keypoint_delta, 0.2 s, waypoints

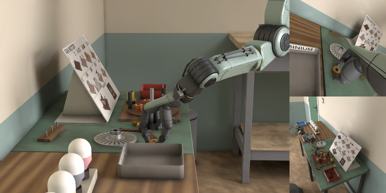R 27 487 1384, -11 99 -3, -79 -7 61, 11, tips 19 36 148, 20 79 150, 8 52 84, -13 49 74. Base. Camera 511, 0 25 97, 100 1 0

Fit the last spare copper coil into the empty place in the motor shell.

R500491500491500506509501494t502513496i502487497m500500496r500501497 B500500500
